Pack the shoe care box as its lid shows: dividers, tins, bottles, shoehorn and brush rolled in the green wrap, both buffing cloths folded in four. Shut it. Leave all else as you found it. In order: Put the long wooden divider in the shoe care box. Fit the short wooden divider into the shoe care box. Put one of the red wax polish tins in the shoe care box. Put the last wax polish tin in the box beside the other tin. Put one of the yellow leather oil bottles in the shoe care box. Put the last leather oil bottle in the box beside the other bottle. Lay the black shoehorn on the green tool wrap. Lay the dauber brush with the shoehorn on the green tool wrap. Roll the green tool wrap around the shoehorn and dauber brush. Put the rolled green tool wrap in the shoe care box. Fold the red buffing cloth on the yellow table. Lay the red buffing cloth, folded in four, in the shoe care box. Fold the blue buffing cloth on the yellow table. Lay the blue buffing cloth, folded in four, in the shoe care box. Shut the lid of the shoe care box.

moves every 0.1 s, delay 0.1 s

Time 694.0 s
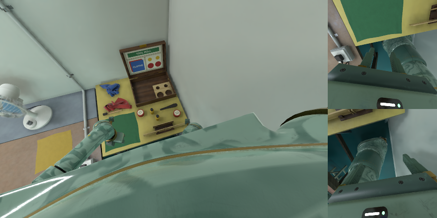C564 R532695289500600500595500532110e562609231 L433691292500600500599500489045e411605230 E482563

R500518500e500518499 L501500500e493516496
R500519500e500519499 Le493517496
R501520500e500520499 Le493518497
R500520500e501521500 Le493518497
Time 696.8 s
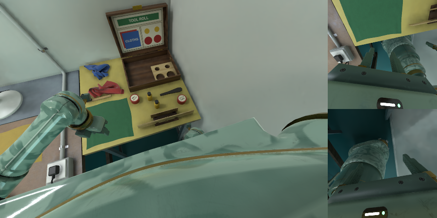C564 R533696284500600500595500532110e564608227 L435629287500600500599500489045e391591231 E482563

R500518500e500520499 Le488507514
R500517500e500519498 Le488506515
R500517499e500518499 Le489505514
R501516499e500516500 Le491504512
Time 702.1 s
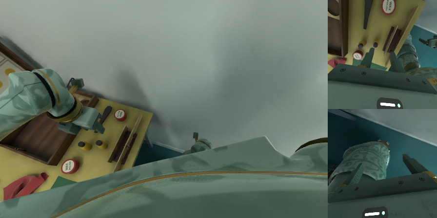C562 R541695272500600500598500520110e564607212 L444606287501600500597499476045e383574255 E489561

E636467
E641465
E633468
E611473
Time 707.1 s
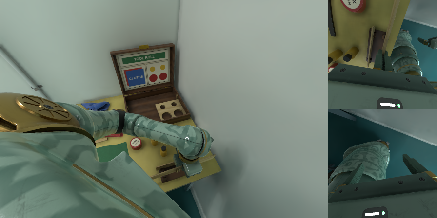C549 R557699222500600500576500435110e524611167 L520633291501600501532500405003e457598320 E541549

L495473515
L492483526
L489492536
L488498542e468495503
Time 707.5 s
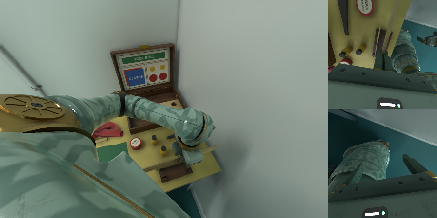C549 R557699222499600500576501435110e524611167 L518622297500600500532500405003e457586331 E541549

L487500544e468497500
L487500544e471496500
L487500544e475495500
L487500545e477495499
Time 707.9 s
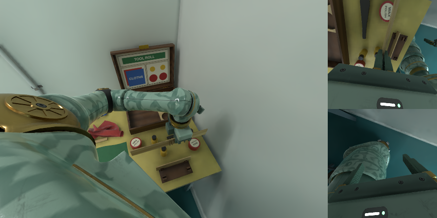C549 R557699222499600500576500435110e524611167 L512621315500600500532500405003e444584331 E541549

L486500545e480495499
L486500544e484495499
L487500543e487496500
L487500543e491496500
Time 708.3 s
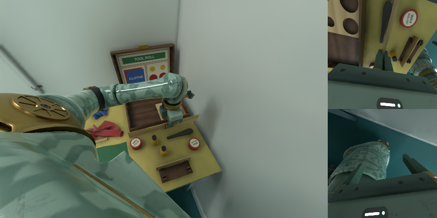C549 R557699222499600500576500435110e524611167 L506621334500600500532500405003e435582331 E541549

L487500544e494497500
L487499544e497497501
L487499544e500498501
L487499544e503499502
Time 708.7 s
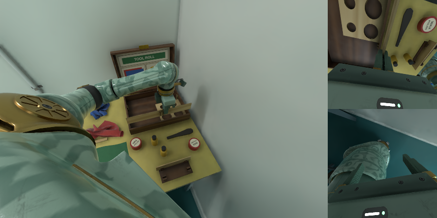C549 R557699222499600500576500435110e524611167 L500621353500600500532500405003e433581331 E541549

L488500544
L488501543
L488504541
L489506539
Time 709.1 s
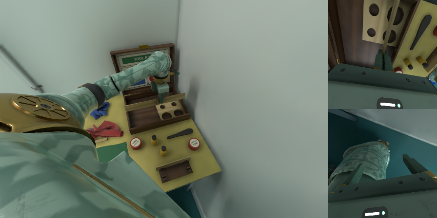C549 R557699222499600500576500435110e524611167 L494622371500600499532499405003e435580332 E541549

L490509537
L490510535
L493514526
L496516516
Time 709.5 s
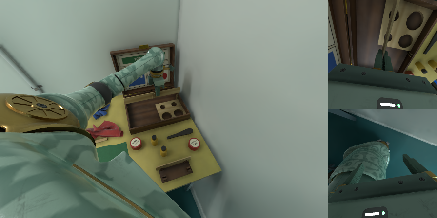C549 R557699222499600500576500435110e524611167 L489625387500600499532499405003e441580334 E541549

L499514507
L501511502
L501506499
hold
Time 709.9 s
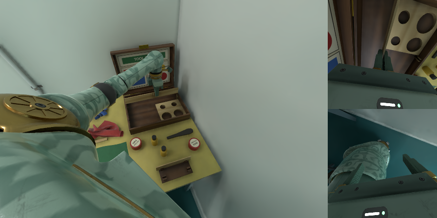C549 R557699222499600500576500435110e524611167 L488632391500600500532500405003e444581334 E541549

hold
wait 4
L501499500
hold
hold
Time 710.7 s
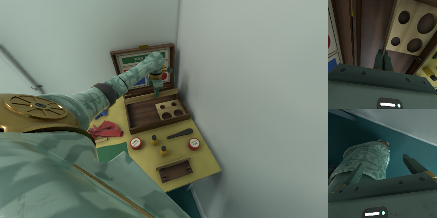C549 R557699222499600500576500435110e524611167 L488632391500600500532500405003e444581334 E541549

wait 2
L499501500500499500500
L499503500
L499504499
L499503499
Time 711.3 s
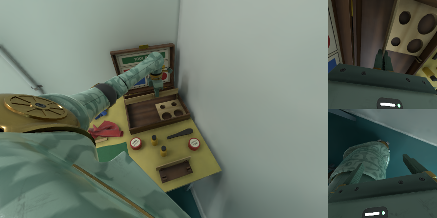C549 R557699222499600500576500435110e524611167 L488633391500600500532500405003e444581334 E541549

hold
L500501500
L500502500
hold
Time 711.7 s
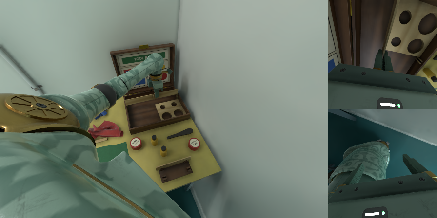C549 R557699222499600500576500435110e524611167 L488634391500600500533500405003e444581333 E541549

L500501499
L500501499
L500502500
L500502500
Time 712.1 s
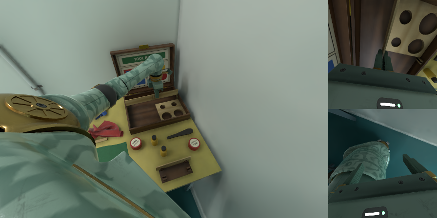C549 R557699222499600500576500435110e524611167 L488634391500600500533500405003e444582333 E541549

L500501500
L500501499
L500501499
L500499500
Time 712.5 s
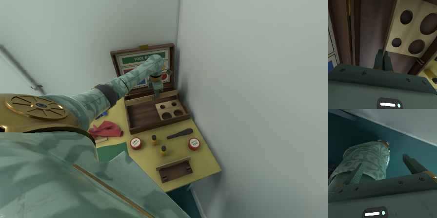C549 R557699222499600500576500435110e524611167 L488635391500600500533500405003e445582333 E541549

L500499500
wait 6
L500500500
hold
L500501500
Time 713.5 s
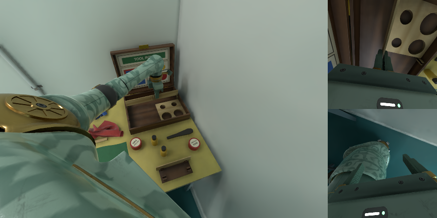C549 R557699222499600500576500435110e524611167 L488636391500600500533500405003e445582333 E541549

hold
L500501499
hold
L500501500
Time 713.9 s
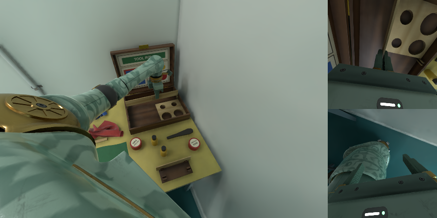C549 R557699222499600500576500435110e524611167 L488636391500600500533500405003e445582333 E541549

L500501500
hold
L500501500
hold
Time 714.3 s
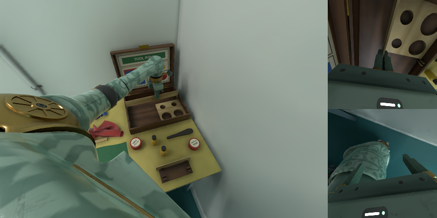C549 R557699222499600500576500435110e524611167 L488637391500600500533500405003e445582333 E541549

L500501500
hold
L500501499500500499500
hold
L500502499
L500499500
hold
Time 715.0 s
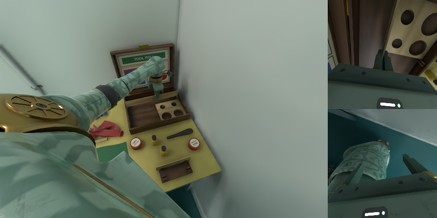C549 R557699222499600500576500435110e524611167 L488637392499600500533500405003e446582333 E541549

hold
L500500499
hold
L500500500
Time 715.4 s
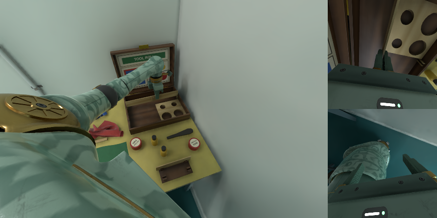C549 R557699222499600500576500435110e524611167 L488637391500600500532500405003e445582333 E541549

hold
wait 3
L500500501
L499501501
L500501500
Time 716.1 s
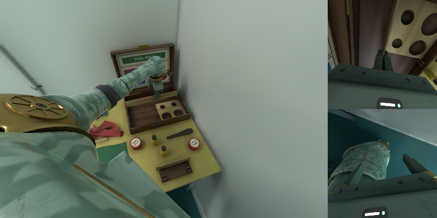C549 R557699222499600500576500435110e524611167 L488637392500600500533500406003e446582333 E541549

L500501500
L500501500
L500501499
L500501499
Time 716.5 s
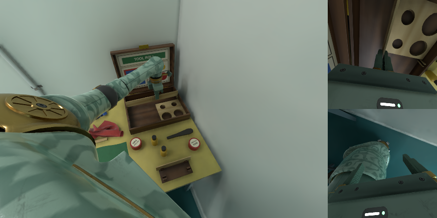C549 R557699222499600500576500435110e524611167 L488638392500600500533500405003e445582333 E541549

hold
L500501500
L500501500
L500501500
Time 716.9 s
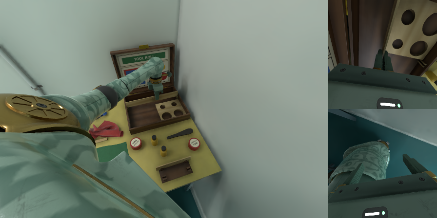C549 R557699222499600500576500435110e524611167 L488638392500600500532500405003e445583333 E541549

L500502500
L500503499
L500503499
L500503500
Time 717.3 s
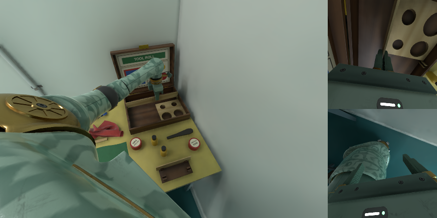C549 R557699222499600500576500435110e524611167 L488640392500600500533500405003e446583332 E541549

L500503500
L500503500
L500503499
L500503499
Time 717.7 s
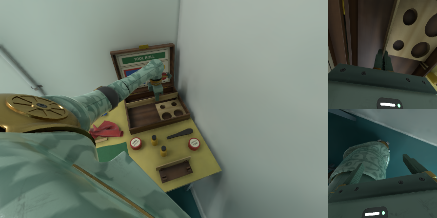C549 R557699222499600500576500435110e524611167 L488641392500600500533500405003e446583332 E541549

L500503500
L500503500
L500502500
L500503499
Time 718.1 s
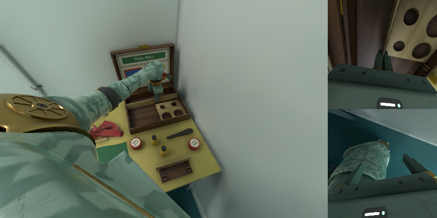C549 R557699222499600500576500435110e524611167 L488643392500600500533500405003e447584332 E541549

L500503499
L500503500
L500503500
L500502500
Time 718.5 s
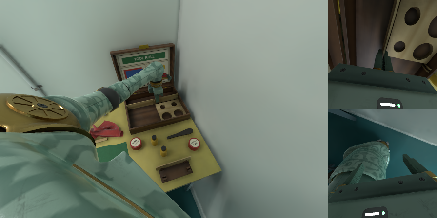C549 R557699222499600500576500435110e524611167 L488644392500600500533500405003e447584332 E541549

L500503499
hold
hold
hold
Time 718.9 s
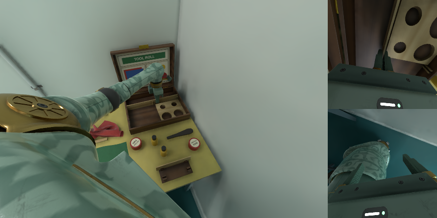C549 R557699222499600500576500435110e524611167 L488645392500600500532500405003e447584332 E541549

L500500500
hold
L500501500
hold
L499501500
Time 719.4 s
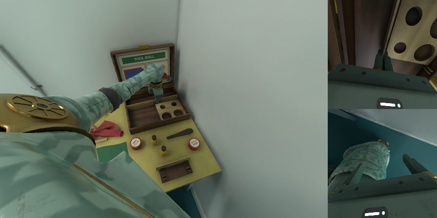C549 R557699222499600500576500435110e524611167 L488646392500600500532500405003e447584332 E541549

hold
L500501499
hold
L500502499
L500503500
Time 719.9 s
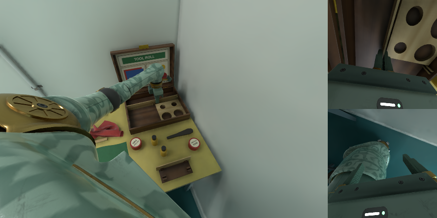C549 R557699222499600500576500435110e524611167 L488646392500600500533500405003e448585332 E541549

L500500500
hold
hold
hold
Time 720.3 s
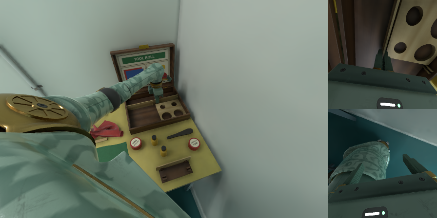C549 R557699222499600500576500435110e524611167 L488646392500600500533500405003e448584332 E541549

hold
hold
L500500500500500500527
hold
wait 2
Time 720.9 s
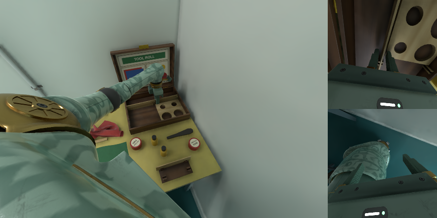C549 R557699222499600500576500435110e524611167 L488646392500600500533500405030e448584332 E541549

L500499499
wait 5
L499500500
hold
hold
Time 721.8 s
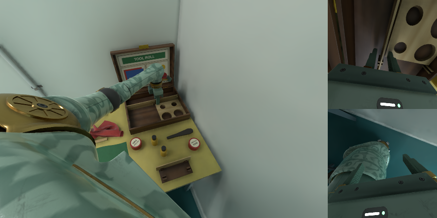C549 R557699222499600500576500435110e524611167 L488646392500600500533500405030e448585332 E541549

L500488500
L500477499500500500503
L500468497
L501466493
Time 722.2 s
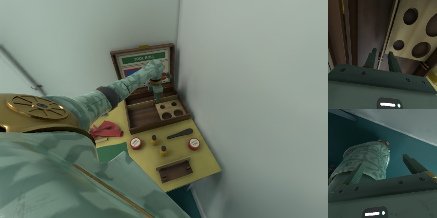C549 R557699222499600500576500435110e524611167 L488640391500600500533500405033e446584332 E541549

L504472483
L506481472
L508489464
L508494459
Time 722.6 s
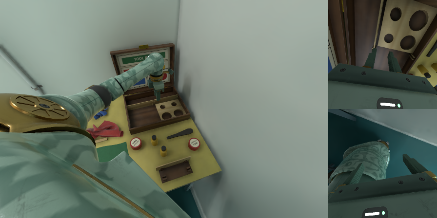C549 R557699222499600500576500435110e524611167 L490629383500600501533501405033e439582332 E541549

L509497456
L509496455
L509496456
L509497456
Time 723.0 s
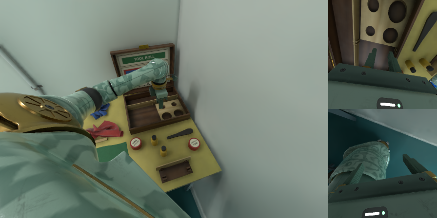C549 R557699222499600500576500435110e524611167 L494627365500600501533501405033e432582330 E541549

L510498456e495503496
L510499456
L510500456
L510501456
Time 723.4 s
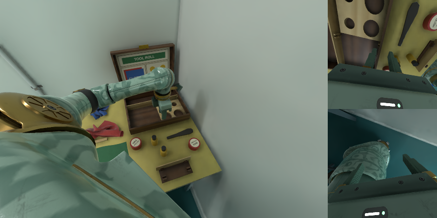C549 R557699222499600500576500435110e524611167 L498626347500600501533501405033e429583328 E541549

L511502456
L511501456e509508497
L511501456499501500500e511509497
L510501457e514508498
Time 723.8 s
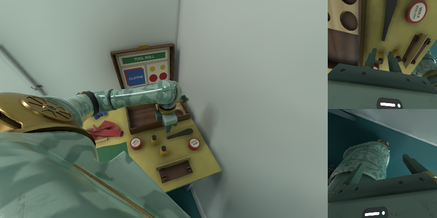C549 R557699222499600500576500435110e524611167 L503627329500600501533501405033e431585327 E541549

L510501458e516508499
L510501458e519509499
L511500457e522509499
L510502459e523509497
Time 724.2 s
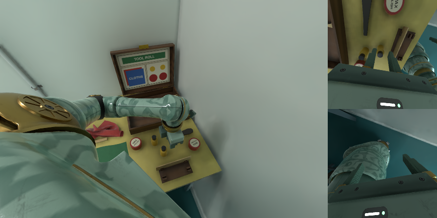C549 R557699222500600500576500435110e524611167 L508627311500600501532500405033e437588327 E541549

L508510467e517513491
L505519477e508518484
L502522488e499517482
L500520496500501500500e495513485
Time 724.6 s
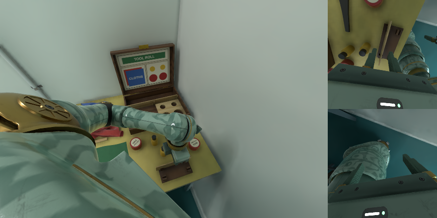C549 R557699222499600500576500435110e524611167 L511633299500600500532500405033e445594323 E541549

L500511499
L500503500
hold
hold
L500509500
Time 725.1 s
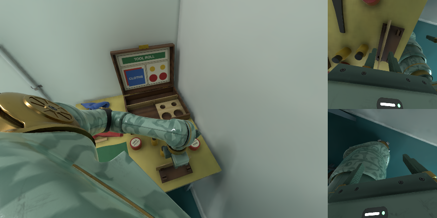C549 R557699222499600500576500435110e524611167 L511637298500600500531500405033e443598319 E541549

L500517500500499500500
L500521499
L500519499
L500512500
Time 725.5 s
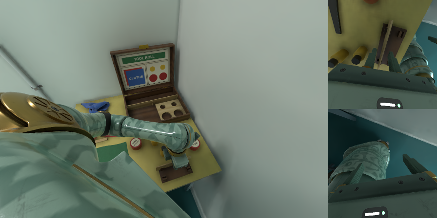C549 R557699222499600500576500435110e524611167 L511643298500600500532500405033e442600316 E541549

hold
hold
hold
L500500499500500500467
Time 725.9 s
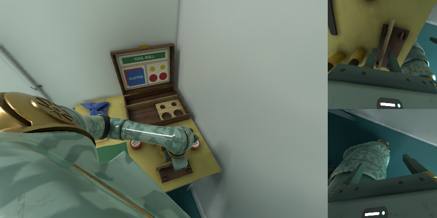C549 R557699222499600500576500435110e524611167 L511646298500600500532500405033e441601314 E541549

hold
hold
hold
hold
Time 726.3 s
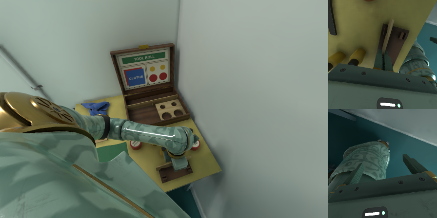C549 R557699222499600500576500435110e524611167 L511646298500600500532500405003e441601314 E541549

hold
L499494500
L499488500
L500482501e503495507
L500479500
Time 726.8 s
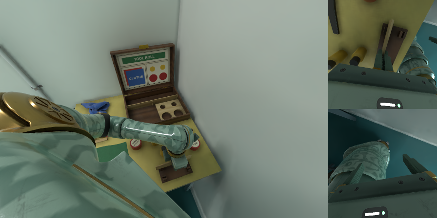C549 R557699222499600500576500435110e524611167 L511643298500600500532500405004e441600316 E541549

L500475500
L500472501
L500468503
L499467505499499500500
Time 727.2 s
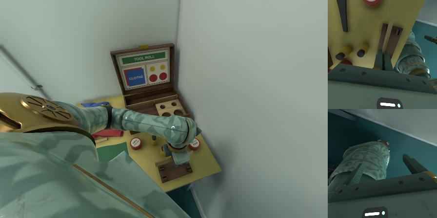C549 R557699222499600500576500435110e524611167 L511632298500600501532500405003e444596322 E541549

L497472509499495500500e503479519
L495481514500491501500e496483513
L494490520500487501500e490488508
L493497524500484500500
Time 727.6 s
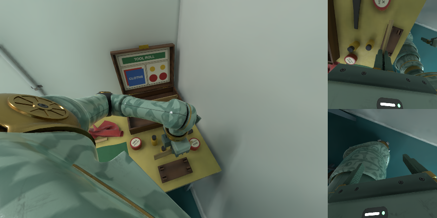C549 R557699222499600500576500435110e524611167 L510622303500600500541500409003e445587330 E541549

L492500525500483500500
L493500525500484500500
L493500525500484500500
L493500525501483500500
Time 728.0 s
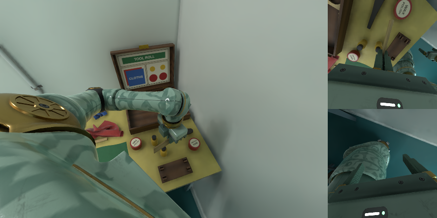C549 R557699222499600500576500435110e524611167 L506621314500600499561499421003e438583331 E541549

L492500525501483500500
L492500525500483500500e487495499
L492500525500483500500
L492500525501484500500
